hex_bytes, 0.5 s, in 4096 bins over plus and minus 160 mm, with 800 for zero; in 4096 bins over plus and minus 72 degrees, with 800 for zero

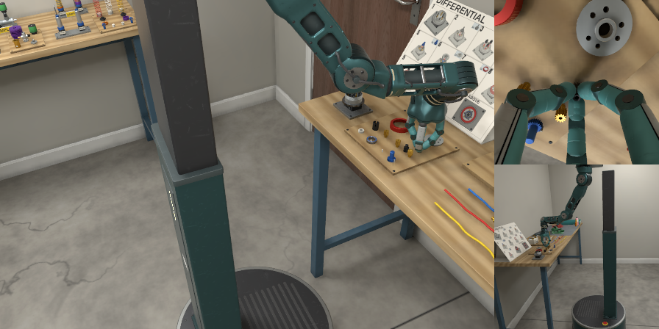R 415 806 1053, 0 100 0, 55 0 -84, 5, tips 0 -10 152, 9 5 152, -10 6 152. Base. Camera 830, -4 63 78, 100 6 0

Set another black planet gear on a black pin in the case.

81E6DE662800800800FFF800800800800800800800800800800800800
